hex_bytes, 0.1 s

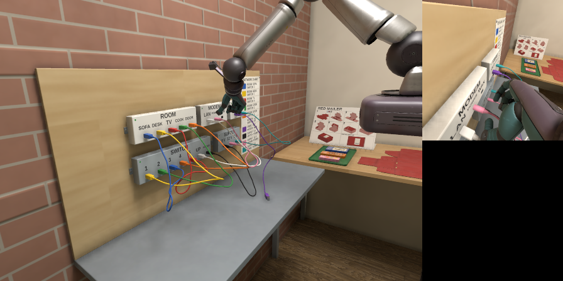R 47 136 986, -42 85 32, 60 0 80, 24, tips 17 17 107, 17 69 108, 6 43 74, -10 41 64, -21 39 59. Base. Camera 1278, -1 24 97, 100 4 0

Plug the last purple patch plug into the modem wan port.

72581575A82F8097B8D1A7FE80D7FE800800800800800800800800800800800800800800800
